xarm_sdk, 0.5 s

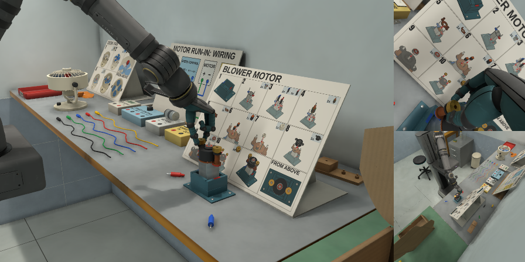R 517 -180 122, 1 -1 -100, 100 -2 1, 7, tips 9 25 105, 16 51 105, 5 38 58. Base. Camera 18 -863 411, 55 78 -30, 81 -58 -1
arm.set_servo_cartesian([516.5, -180.0, 122.3, 179.2, 0.8, 88.7])
arm.set_gripper_position(75)
arm.move_thumb(9.1, 24.8, 104.9)
arm.move_index(16.5, 51.3, 105.2)
arm.move_middle(5.4, 37.7, 58.2)
base.move(0.0, 0.0, 0.0)

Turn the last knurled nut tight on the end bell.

arm.set_servo_cartesian([516.7, -180.2, 122.3, 179.2, 0.8, 88.7])
arm.set_gripper_position(149)
arm.move_thumb(14.1, 20.2, 103.9)
arm.move_index(11.9, 57.7, 104.9)
arm.move_middle(5.4, 37.6, 57.3)
base.move(-0.1, 0.0, 0.0)
